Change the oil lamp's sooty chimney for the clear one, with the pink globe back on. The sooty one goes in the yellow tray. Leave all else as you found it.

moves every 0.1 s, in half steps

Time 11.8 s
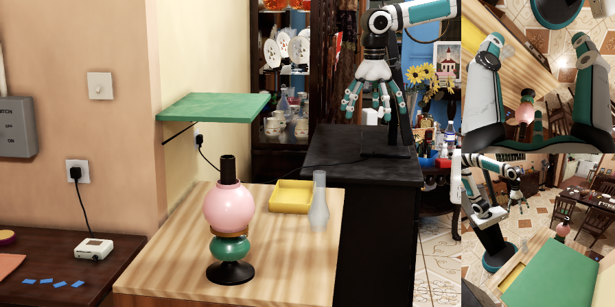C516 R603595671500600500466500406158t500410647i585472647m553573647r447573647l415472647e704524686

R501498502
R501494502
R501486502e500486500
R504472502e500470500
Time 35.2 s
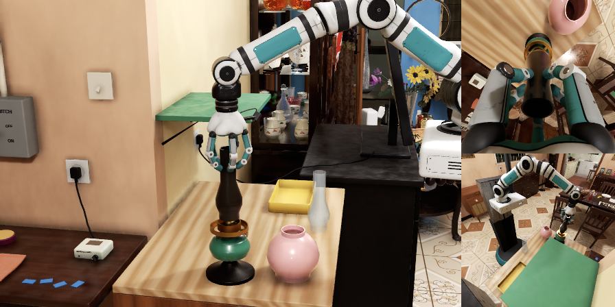C516 R499622629500600500466500406037t500473645i525492645m515522645r485521645l475492645e595521638

R535428539
R557466566
R570498581
R573516583
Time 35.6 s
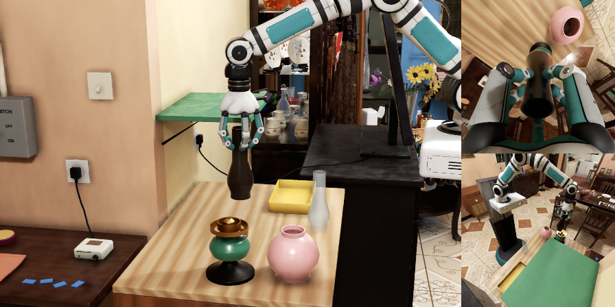C516 R509611641499600500466500406037t500473645i525492645m515522645r485521645l475492645e605511643

R573526583
R573526583
R573524583
R573524583
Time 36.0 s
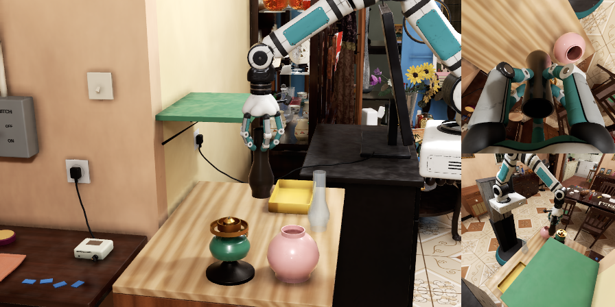C516 R524617659499600500466500406037t500473645i525492645m515522645r485521645l475492645e613504650

R572526585
R568526587
R562526591
R557526594
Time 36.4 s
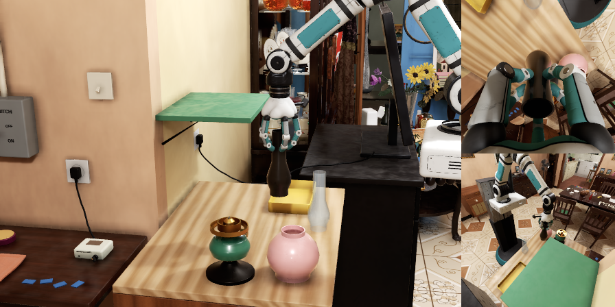C516 R538623677500600500466500406037t500473645i525492645m515522645r485521645l475492645e619502656

R552526595m489481489l522505488
R547526598
R542528601
R536528603
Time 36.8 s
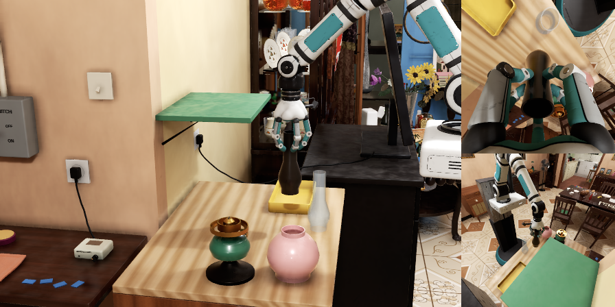C516 R548629698500600500466499406037t500473645i525492645m515522645r485521645l475492645e620503665

R528526606i477509486
R524526606
R522524607
R522524607
